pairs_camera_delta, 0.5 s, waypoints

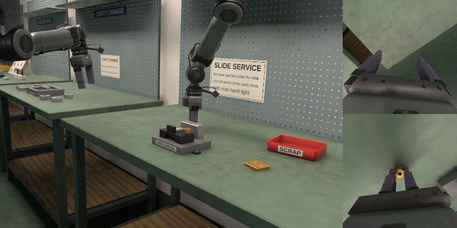R 90 43 1321, -3 98 20, 8 20 -98, 25. L -364 -133 1360, 13 95 28, -14 30 -94, 94. Base. Camera 336, 2 -98 -20

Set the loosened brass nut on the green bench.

R: position x=+0 y=+7 z=+2 rotation rx=+0.0 ry=-0.2 rz=+0.0 grip=+11 | L: position x=+0 y=+0 z=+0 | base forward=+1 left=+0 turn_left=+0.0
